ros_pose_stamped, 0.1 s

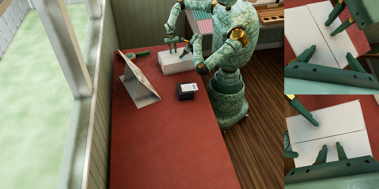R 474 -69 119, -4 42 -91, 99 11 1, 30. L 396 -31 128, 39 -44 -81, -58 -80 15, 100. Base. Camera 749 1659 1353, 2 -72 -70, -99 8 -11
right_pose: {position: {x: 0.4738, y: -0.0694, z: 0.1194}, orientation: {x: -0.651, y: -0.728, z: -0.147, w: 0.157}}
right_gripper: {position: 0.0299}
left_pose: {position: {x: 0.3961, y: -0.0314, z: 0.1277}, orientation: {x: 0.912, y: -0.269, z: 0.264, w: 0.162}}
left_gripper: {position: 0.0999}
base: {forward: 0.0000, left: 0.0000, turn_left: 0.000}

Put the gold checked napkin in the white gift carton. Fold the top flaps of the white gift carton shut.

right_pose: {position: {x: 0.4754, y: -0.0717, z: 0.1132}, orientation: {x: -0.651, y: -0.730, z: -0.143, w: 0.153}}
right_gripper: {position: 0.0300}
left_pose: {position: {x: 0.3939, y: -0.0359, z: 0.1214}, orientation: {x: 0.915, y: -0.263, z: 0.258, w: 0.162}}
left_gripper: {position: 0.1002}
base: {forward: 0.0001, left: -0.0001, turn_left: 0.000}
